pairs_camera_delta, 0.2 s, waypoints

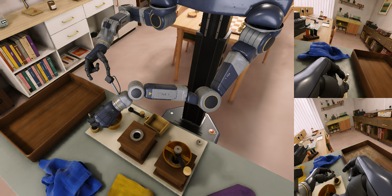R -207 -100 782, 31 95 -3, -93 29 -23, 40, tips 15 9 125, 15 85 125, 6 44 74, -10 41 66, -21 39 60. L -239 87 776, -69 24 68, 38 -68 63, 0, tips 15 -39 124, 19 -58 125, 6 -44 71, -10 -40 63, -21 -39 57. Base. Camera 1515, -4 -68 -73

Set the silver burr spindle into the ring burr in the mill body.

R: position x=+0 y=+0 z=+0 grip=+1 thumb thumb_x=+0 thumb_y=+0 thumb_z=+0 index index_x=+0 index_y=+0 index_z=+0 middle middle_x=+0 middle_y=+0 middle_z=+0 ring ring_x=+0 ring_y=+0 ring_z=+0 little little_x=+0 little_y=+0 little_z=+0 | L: position x=+1 y=-1 z=-2 rotation rx=+0.0 ry=-0.1 rz=+0.0 grip=+1 thumb thumb_x=+3 thumb_y=-22 thumb_z=-9 index index_x=+1 index_y=+22 index_z=-10 middle middle_x=+0 middle_y=+0 middle_z=-3 ring ring_x=+0 ring_y=+0 ring_z=-2 little little_x=+0 little_y=-1 little_z=-2
